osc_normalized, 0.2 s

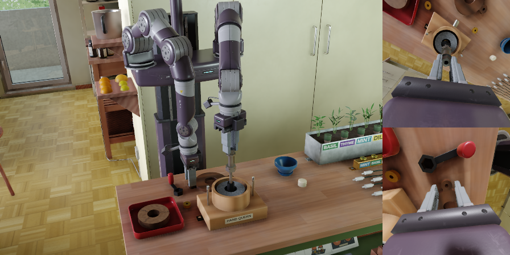R 361 -77 36, 0 1 -100, -100 -1 0, 41. L 555 15 252, -1 0 -100, -38 92 0, 21. Base. Camera 1555 -348 807, -89 21 -41, 25 97 -5

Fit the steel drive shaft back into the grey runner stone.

[0.000, 0.000, 0.000, 0.000, 0.000, 0.000, 0.12, -0.002, 0.000, -0.112, 0.000, 0.000, 0.000, 1.00, 0.000, 0.000, 0.000]
